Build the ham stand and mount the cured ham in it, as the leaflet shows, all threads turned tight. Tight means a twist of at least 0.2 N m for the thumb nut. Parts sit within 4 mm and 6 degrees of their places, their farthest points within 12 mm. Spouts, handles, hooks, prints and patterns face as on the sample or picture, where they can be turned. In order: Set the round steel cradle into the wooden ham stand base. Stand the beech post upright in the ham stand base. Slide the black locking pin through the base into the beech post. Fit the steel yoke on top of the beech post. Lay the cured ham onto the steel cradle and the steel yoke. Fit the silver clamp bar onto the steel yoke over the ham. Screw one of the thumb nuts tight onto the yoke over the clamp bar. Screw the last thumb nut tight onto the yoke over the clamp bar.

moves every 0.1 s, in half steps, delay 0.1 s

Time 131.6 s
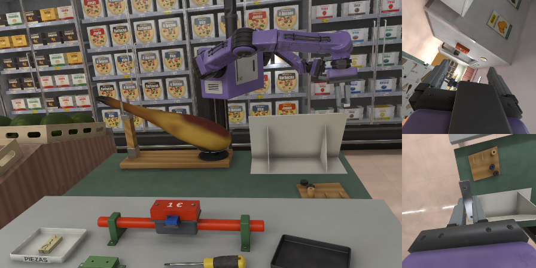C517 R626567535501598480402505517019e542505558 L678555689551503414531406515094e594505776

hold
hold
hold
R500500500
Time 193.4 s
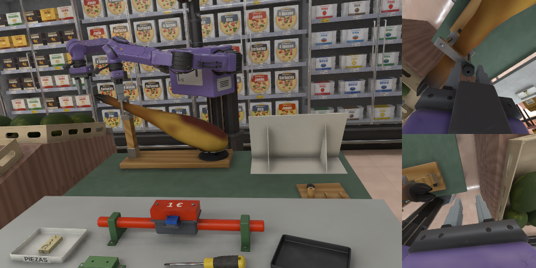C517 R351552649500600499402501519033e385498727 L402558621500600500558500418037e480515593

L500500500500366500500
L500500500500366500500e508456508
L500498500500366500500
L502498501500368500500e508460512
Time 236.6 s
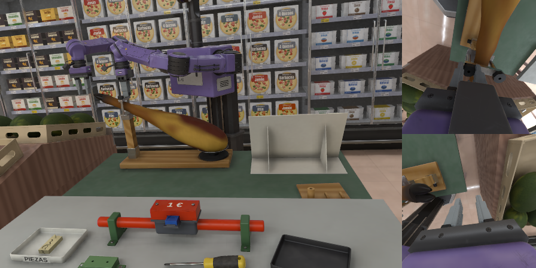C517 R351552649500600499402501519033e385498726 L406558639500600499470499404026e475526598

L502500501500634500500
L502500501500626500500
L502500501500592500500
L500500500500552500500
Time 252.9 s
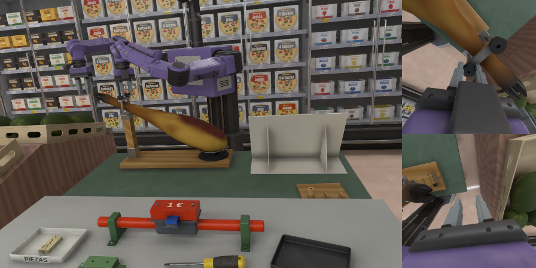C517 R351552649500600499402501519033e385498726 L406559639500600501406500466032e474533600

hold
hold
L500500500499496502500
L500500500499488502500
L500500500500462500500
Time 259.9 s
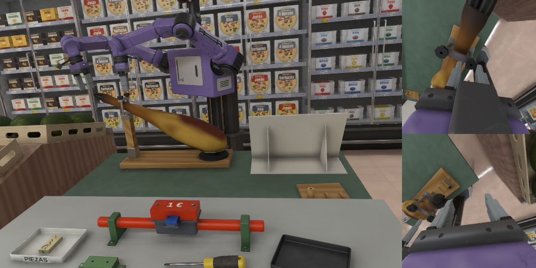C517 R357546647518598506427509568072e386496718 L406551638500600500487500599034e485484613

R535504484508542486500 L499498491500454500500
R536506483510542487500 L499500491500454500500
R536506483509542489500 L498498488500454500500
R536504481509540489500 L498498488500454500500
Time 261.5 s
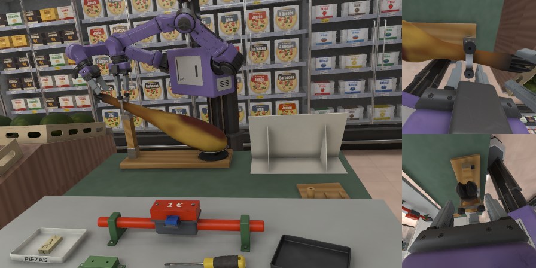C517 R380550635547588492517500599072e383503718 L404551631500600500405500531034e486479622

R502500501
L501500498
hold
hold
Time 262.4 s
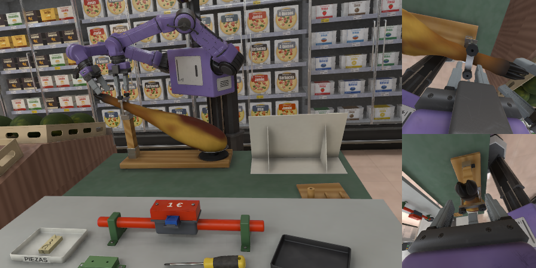C517 R380550635547588491519500598072e383503719 L404551630500600500402500520029e486479621

R521548496 L497532497499498502500
R526550496 L497530497
R526548496 L499526497
R521536496 L500522500
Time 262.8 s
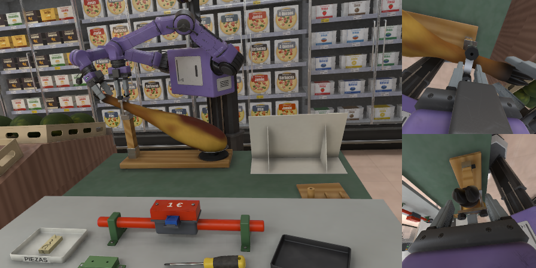C517 R384558634547588491519500598072e382506720 L404556630500600500402500519029e485480621

R514524497501500498460 L502520501
R507512499499500497460 L502514501
R503504499498500499460 L500510500
R503502499500500500490 L500506500
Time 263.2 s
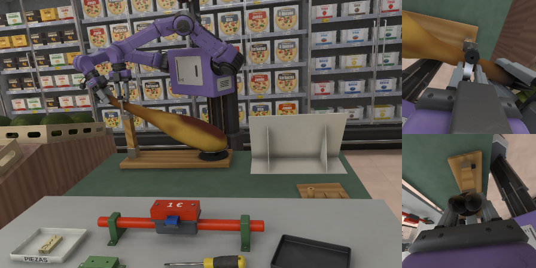C517 R387563634548587491519499598051e381508720 L404559630499600500402499519029e484481621

R503502499500500500490
R503502499500500500490
L501498498500500500471
hold
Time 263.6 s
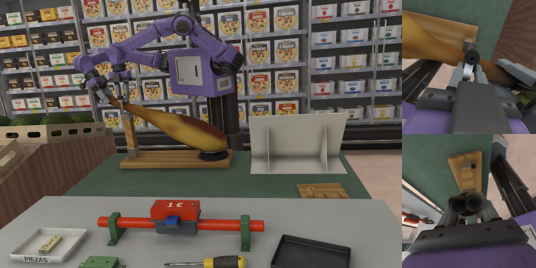C517 R387563634548587491519499598051e381508720 L404560630499600500402499519029e484481621

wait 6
R505502498498500499500 L503498499
R508504497496500500500 L504498500502502501500
R512504497494498499500 L507498499501502503500
R519504495490496498500 L512500498501504503500
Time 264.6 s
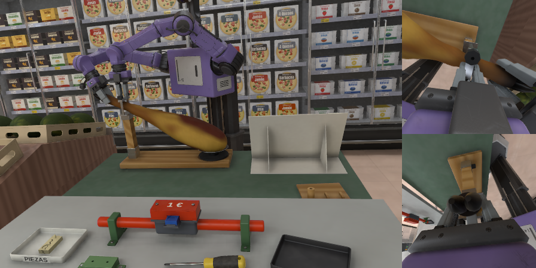C517 R387563634548587491519500598051e381508720 L404560630499600500402499519019e485480621

R524504495 L516500498501508503500
R527504494497498497500 L517500496501510503500
R527504494506502496500 L517500496501510503500
R529502493511504494500 L517500496501510503500
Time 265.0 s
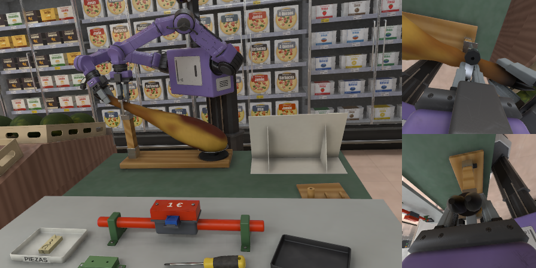C517 R387563634548587489518503598051e381509721 L404560630497600500402497521019e486479620

R529502493513504495500 L517500496501512503500
R529504493
R528502495502500496500
R527502494494498499500
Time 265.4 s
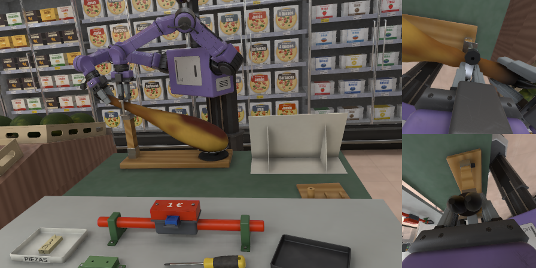C517 R388563634549587492519498598051e381508719 L405560630497600500403497523019e487478619

hold
R527502494499500497500
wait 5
R529502493503502497500 L510500496500508500500
R529502493505502498500
R532502492503502497500 L512500497500512500500
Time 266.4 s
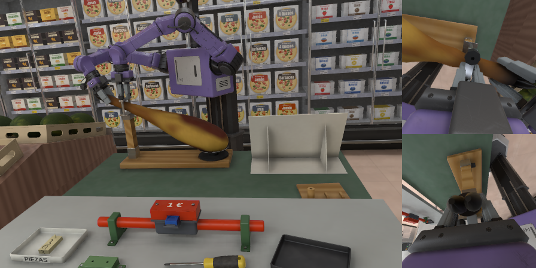C517 R388563634549587491519499598051e381508720 L405560630497600500403497523019e487478619

R532502492501500498500 L512500497499514502500
R532502492496498498500 L512500497501516503500
R532502492494498499500 L512500497501518503500
R532502492496498498500 L512500497502518501500
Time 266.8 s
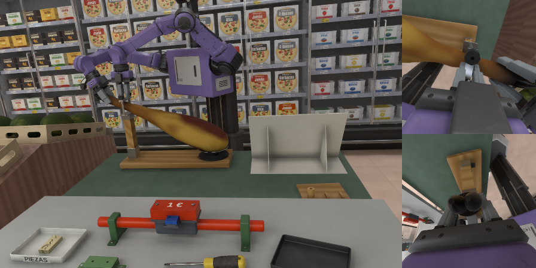C517 R388563634549587491519499598051e381508720 L405560630497600500403497524019e488478619

R532502492501500498500 L512500497500518500500
hold
L512500497499516502500
hold
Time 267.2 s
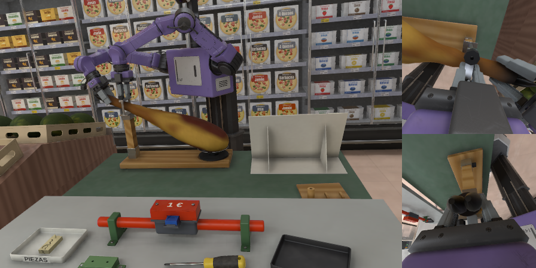C517 R388563634549587490518501598051e381509720 L405560630497600500404497527020e487478619

hold
R529500493
R527500494 L510500496
R524500495
R521500496 L508500497
R517500496
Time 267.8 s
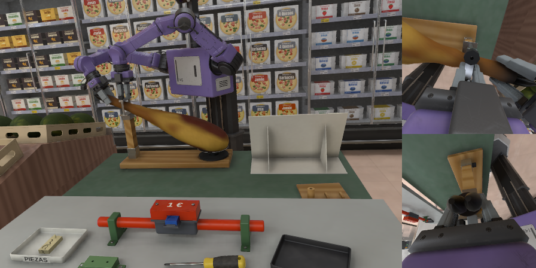C517 R388563634549587490518501598051e381509720 L405560630497600500404497527020e487478619

R514500497 L506500496
R510500498 L503500497
R507500499
R504500500 L503500499
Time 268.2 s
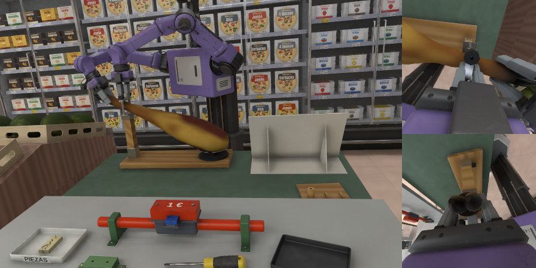C517 R388563634549587490518501598051e381509720 L405560630497600500404497527020e487479619

hold
hold
R502500501501500498510
R500500500500500500503
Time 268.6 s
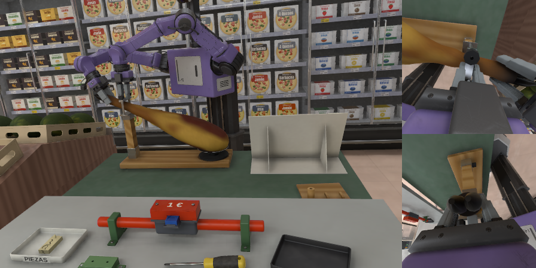C517 R388563634549587490518501598051e381509720 L405560630497600500404497528020e486479619

L501500498
R500498500500500500518
hold
hold
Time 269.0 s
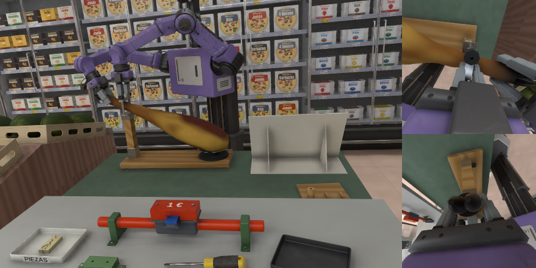C517 R388563634549587490518501598072e381509720 L405560630497600500404497528020e486479619

R501500498
hold
hold
R501500498 L503500499
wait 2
L501500498500510500500
hold
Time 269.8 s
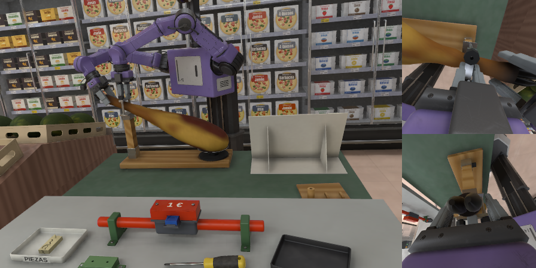C517 R388563634549586490518501598072e381509720 L405560630497600500404497528020e486479619

L500500500500508500510
L500500500499506502503
L500500500501504503497
L502500501
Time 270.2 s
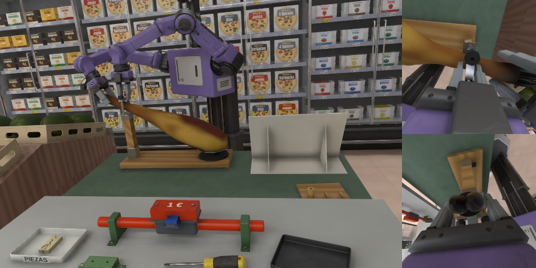C517 R388563634549587490518501598072e381509720 L405560630496600500405496530023e486479619

L502500501500500500500
L502500501500498500500
L502500501500496500500
L503500499500496500500
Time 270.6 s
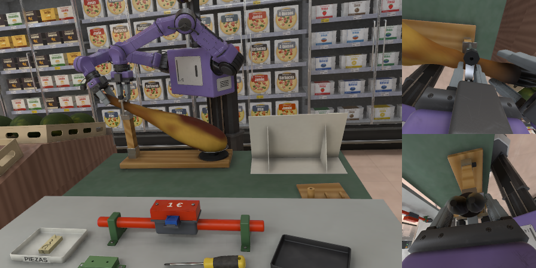C517 R388563634549587490518501598072e381509720 L405560630496600500404496529027e486479619

hold
hold
R500498500502500501500 L503500499501498498500
R497498501 L503500499501496498500e500502496
R497496501503500503500 L503500499500494500500e500502496
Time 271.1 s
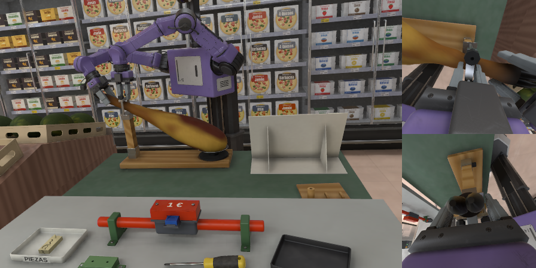C517 R388563634549587491518500598072e381509720 L405560630496600501404496527027e486479619

R495498502503502503460 L503498499500492500500
R497498501501500503460 L503498499500490500500
R500498500500500500460 L503498499500490500500
R500498500500500500490 L503498497500492500500
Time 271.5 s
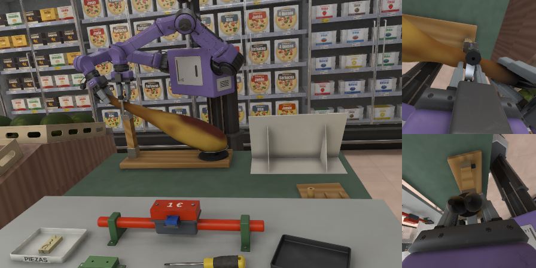C517 R387563634548587491519499598051e381508720 L405560630496600501403496523027e486479619

R500498500500500500490 L503498497500494500500
R500498500500500500490
hold
hold
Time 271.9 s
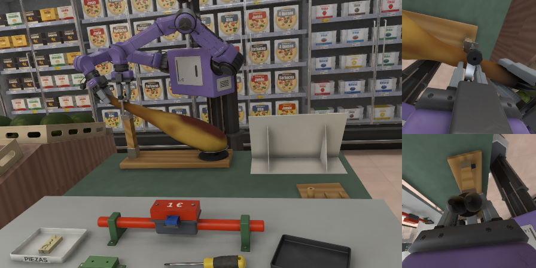C517 R387563634548587491519500598052e381508720 L405560630496600501402496519027e487479619

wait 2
R503500499
R505500498498500499500 L505498498
R510502498496498500500 L507498499
R518502494492496499500 L510498498
R525504493490496498500 L512500497
R529504493490496498500 L515500495
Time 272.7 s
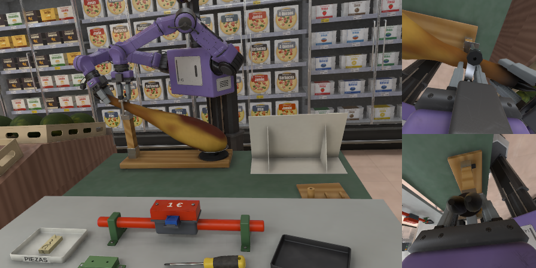C517 R387563634548587491518501598052e381509721 L406560630496600500402496519027e487478619

R532504492497498497500 L517500496
R534504493507502494500
R536504491512506492500 L517498496
R538504492514506493500 L518498494
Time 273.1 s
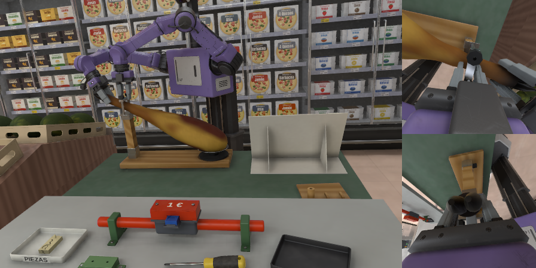C517 R387563634548587490518501598052e381508720 L406561630496600500402496519027e488477619

R536502491507504494500 L518496494
R536500491499500497500 L518496494
R536500491491498501500 L517496496
R537500490489496500500 L517496496
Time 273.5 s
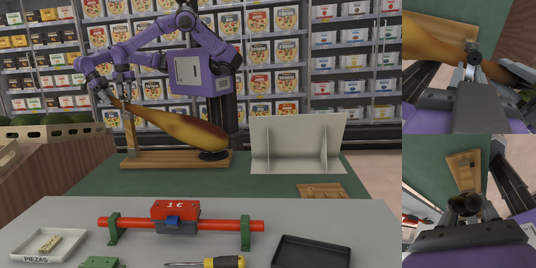C517 R388564634550587493519498598052e381508719 L407561629497600500402497519027e489477619

R537500490494498499500 L517496496
R536498491501502498500 L518496494
R535498493503502499500
hold
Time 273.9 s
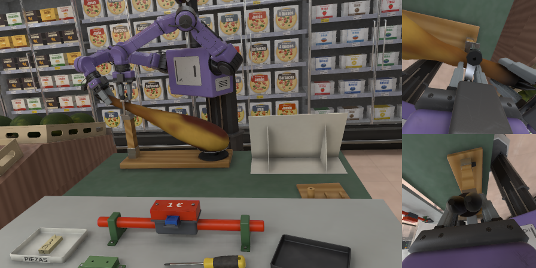C517 R388564633549587491518500598052e381509720 L407561629497600500402497519027e490476619

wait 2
R534500493
R532500492 L515496495
R529500493 L517496496
R525500493
R521500496
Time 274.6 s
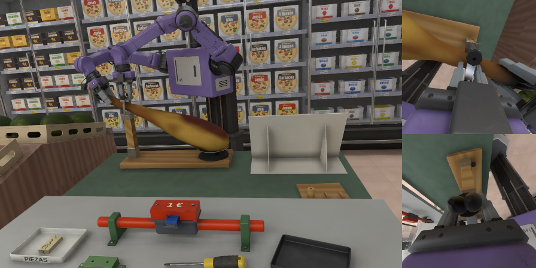C517 R389564634549587491518500598052e381509720 L408561629497600500402497519027e490476619

R517500496 L515496495
R514500497
R512500498 L515496495
R509500499 L512496497
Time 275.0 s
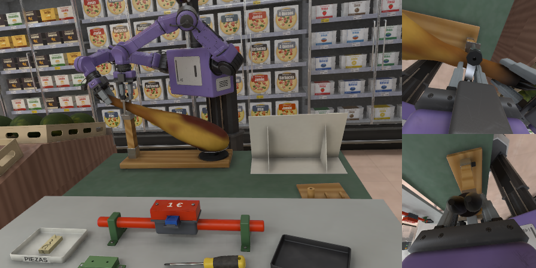C517 R389564634549587491518500598052e381509720 L408561629496600500402496519028e490476619

R507500499
hold
hold
L510496498
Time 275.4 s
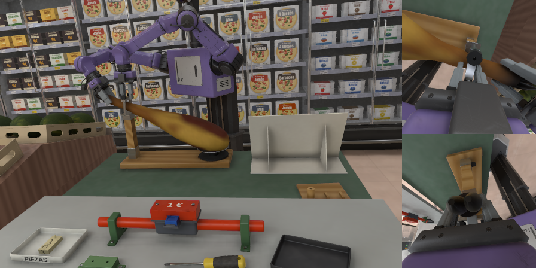C517 R389563634549587491518500598052e381509720 L408561629496600501402496519028e490476619

L507496499
L504498500
R504502500 L502498501
L500498500
L498498499
L496498500499500497500
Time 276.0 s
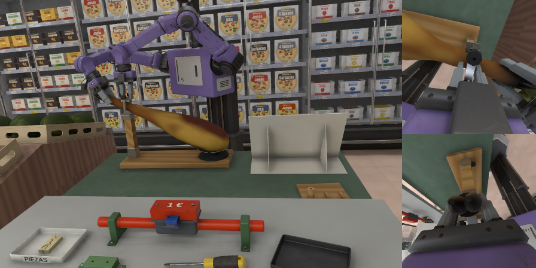C517 R389563634549587491518500598052e381509720 L408561629496600500402496519027e489477619

hold
R507502499 L498498499
L498498499
hold
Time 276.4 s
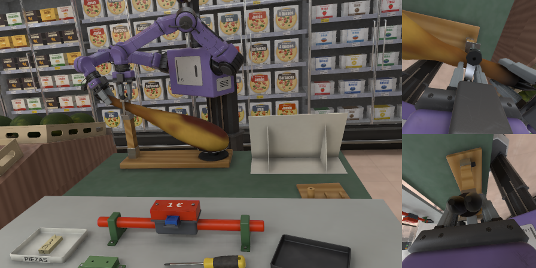C517 R388564634550586491518499598052e381509720 L407560629497600500402497519027e488478620

R508502497 L497498501
L497498501501500498500
L497498501
hold
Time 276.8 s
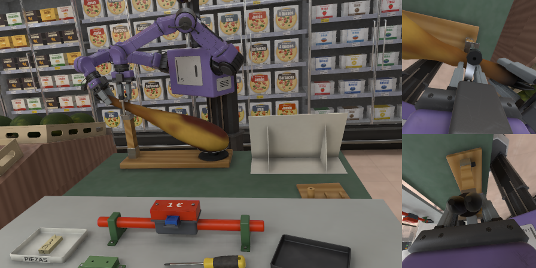C517 R388564634550586491518499598052e381509720 L406560630498600500402498519027e487479620

L501500498
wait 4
L503498497
L505498498
hold
